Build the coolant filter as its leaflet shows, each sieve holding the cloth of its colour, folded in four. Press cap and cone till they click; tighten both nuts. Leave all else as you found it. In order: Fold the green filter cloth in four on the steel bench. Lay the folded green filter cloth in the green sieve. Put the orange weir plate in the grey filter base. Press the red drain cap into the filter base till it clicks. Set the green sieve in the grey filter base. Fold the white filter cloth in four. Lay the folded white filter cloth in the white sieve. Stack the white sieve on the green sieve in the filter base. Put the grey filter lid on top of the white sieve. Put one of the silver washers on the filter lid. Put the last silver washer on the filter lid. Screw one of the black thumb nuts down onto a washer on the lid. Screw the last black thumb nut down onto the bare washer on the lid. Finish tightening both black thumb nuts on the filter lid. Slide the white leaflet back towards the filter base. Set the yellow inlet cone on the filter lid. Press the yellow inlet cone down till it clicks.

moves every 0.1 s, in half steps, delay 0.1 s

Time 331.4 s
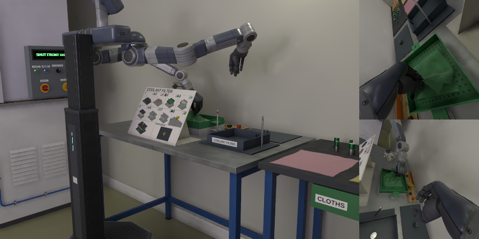C510 R567514671498598518486482597025t515527624i521567625m504567625r487567621l473569610e504491628 L520575747497597525420483557000t518453625i523442628m505451626r487453622l472451610e438483776

L503512505
L505512507
L504512508
L502512507
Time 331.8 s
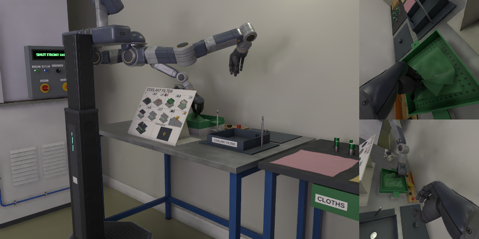C510 R567514671498598518486482597025t515527624i521567625m504567625r487567621l473569610e504491628 L522579748497597525420483557000t518453625i523442628m505451626r487453622l472451610e439488776

L502512507
L501512506
L501510506
L497510503
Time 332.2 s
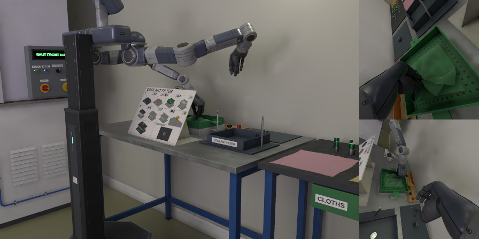C510 R567514671498598518486482597025t515527624i521567625m504567625r487567621l473569610e504491628 L523582750497597525420483557000t518453625i523442628m505451626r487453622l472451610e439490775

L496510505
L498510506
L498510506
hold
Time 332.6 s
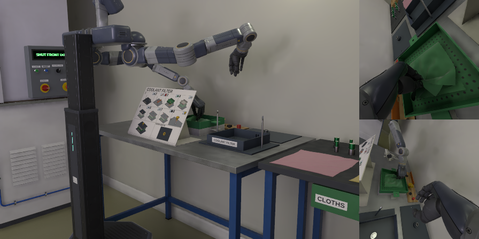C510 R567514671498598518486482597025t515527624i521567625m504567625r487567621l473569610e504491628 L523584751497597525420483557000t518453625i523442628m505451626r487453622l472451610e439493775

hold
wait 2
Lt504459475i496529486m501512493r500499500l500499500
Lt501479489i497516493m500501497r500492501l499493501
Lt498507498i498499497m500487500r499482502l499486501
